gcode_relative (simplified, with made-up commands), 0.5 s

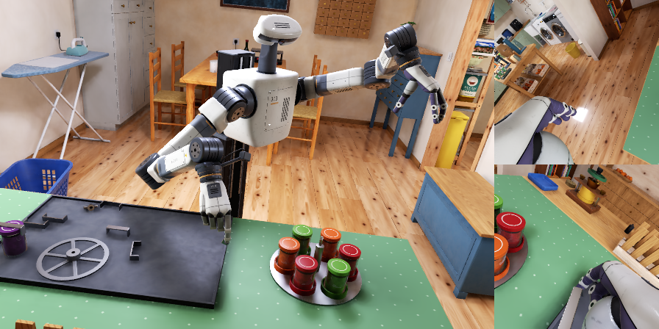R 376 -538 111, 9 13 -99, 80 -60 0, 40, tips 15 9 124, 16 83 125, 6 45 63, -10 43 56, -22 42 51. L 629 -19 415, 0 0 -100, -100 0 0, 96, tips 15 12 123, 21 -106 124, 4 -106 125, -13 -107 122, -28 -104 102. Base. Camera 920 -1146 684, -57 71 -42, 75 65 9

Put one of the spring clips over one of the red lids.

T1 G91 G1 X85.9 Y34.1 Z7.6 A10.6 B-7.9 C-16.1 S24.8
